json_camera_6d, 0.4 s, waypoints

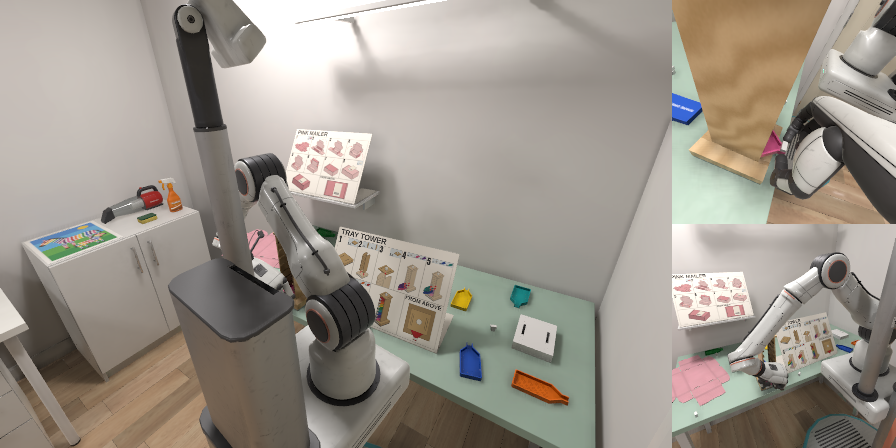R -195 276 1155, 21 79 58, 76 24 -60, 13, tips 25 43 154, 25 90 157, 9 63 96, -14 59 83, -31 56 76. Base. Camera 1561, -5 -91 -42
{"arm": {"position": [-0.195, 0.276, 1.155], "rotation": [0.609, -0.572, 0.549, 0.764, 0.235, -0.601], "gripper": 0.013, "thumb": [0.025, 0.043, 0.154], "index": [0.025, 0.090, 0.157], "middle": [0.009, 0.063, 0.096], "ring": [-0.014, 0.059, 0.083], "little": [-0.031, 0.056, 0.076]}, "base": [0.000, 0.000, 0.000]}

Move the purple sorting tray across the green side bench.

{"arm": {"position": [-0.207, 0.281, 1.140], "rotation": [0.609, -0.573, 0.549, 0.764, 0.236, -0.601], "gripper": 0.013, "thumb": [0.024, 0.043, 0.154], "index": [0.025, 0.091, 0.157], "middle": [0.008, 0.062, 0.104], "ring": [-0.014, 0.057, 0.093], "little": [-0.030, 0.055, 0.084]}, "base": [0.000, 0.000, 0.000]}
